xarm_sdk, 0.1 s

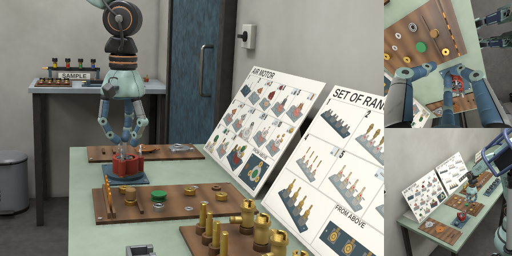R 343 -86 124, 1 1 -100, -58 82 0, 24, tips 0 -34 147, 11 6 146, -11 6 146. Base. Camera 225 -1052 364, 27 94 -22, 96 -26 4
arm.set_servo_cartesian([343.2, -86.1, 123.6, -179.9, 0.7, -144.7])
arm.set_gripper_position(143)
arm.move_thumb(0.0, -33.8, 146.9)
arm.move_index(11.3, 6.3, 146.3)
arm.move_middle(-11.5, 6.4, 146.1)
base.move(0.0, 0.0, 0.0)

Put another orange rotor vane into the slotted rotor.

arm.set_servo_cartesian([325.4, -140.2, 116.6, -179.7, 0.2, -163.2])
arm.set_gripper_position(142)
arm.move_thumb(0.0, -33.6, 146.9)
arm.move_index(11.6, 6.6, 146.4)
arm.move_middle(-11.3, 6.4, 146.1)
base.move(-0.1, 0.1, 0.0)
